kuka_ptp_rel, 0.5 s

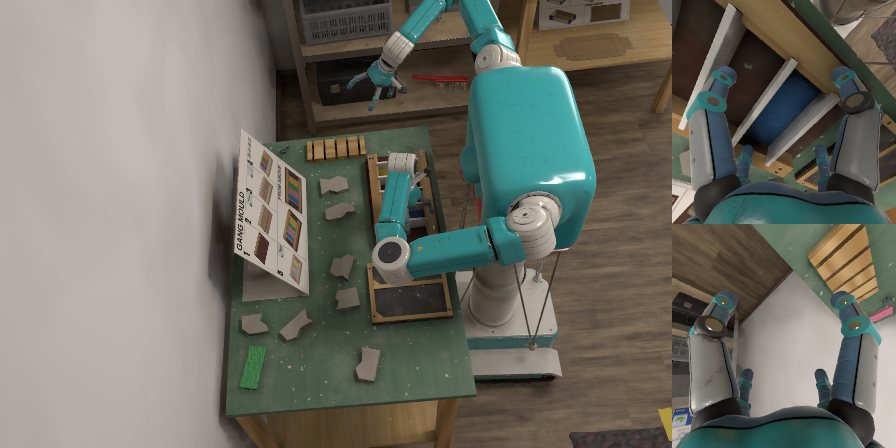R joints 45 98 -47 135 67 -72 56, 398 -414 142, 43 -16 -89, 90 8 42, 123, tips 0 -68 124, 68 0 124, 0 68 123, -68 0 124. L joints 74 20 -74 109 -102 91 -82, 303 -5 43, -6 -2 -100, -100 7 6, 123, tips 0 68 123, 68 0 123, 0 -68 124, -68 0 123. Torso joints 444. Base. Camera 348 1031 1509, 9 -56 -82, -99 -1 -11

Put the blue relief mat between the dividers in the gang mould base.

R: GRIP(122.4)
L: PTP_REL {A1 1.79, A2 0.40, A3 1.90, A4 0.95, A5 2.40, A6 1.46, A7 0.83}
